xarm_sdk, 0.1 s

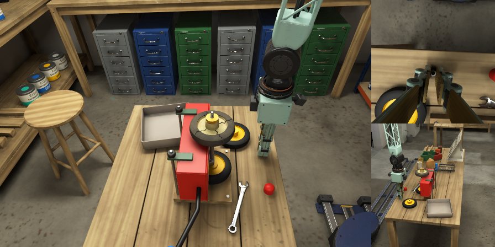R 601 -157 789, -1 0 -100, 9 100 0, 12. Base. Camera 764 428 1453, 11 -72 -69, -99 -9 -7
arm.set_servo_cartesian([601.0, -157.4, 788.6, -179.9, -0.3, 174.7])
arm.set_gripper_position(58)
base.move(0.0, 0.0, 0.0)

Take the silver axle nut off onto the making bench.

arm.set_servo_cartesian([600.2, -156.8, 784.6, -179.7, 0.0, 174.6])
arm.set_gripper_position(107)
base.move(0.0, 0.2, 0.0)
